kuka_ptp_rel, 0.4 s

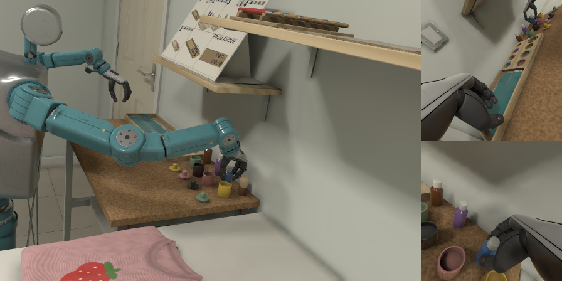R joints 86 43 -40 47 76 -72 -11, 702 -415 49, -4 26 -97, 99 14 0, 25, tips 15 25 124, 21 66 125, 4 65 125. L joints 87 78 -57 122 84 -59 15, 526 288 122, 15 -9 -98, -85 49 -18, 23, tips 15 -28 124, 21 -65 125, 4 -66 125. Torso joints 169. Base. Camera 13 -1403 563, 49 81 -32, 87 -47 15

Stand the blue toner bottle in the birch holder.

R: PTP_REL {A1 0.34, A2 0.01, A3 -0.01, A4 0.02, A5 -0.07, A6 -0.31, A7 0.14}
R: GRIP(9.6)
R: SET_index({index_x 0.1, index_y -1.5, index_z -0.3})
R: SET_middle({middle_x 0.1, middle_y -1.1, middle_z -0.2})
L: GRIP(23.0)
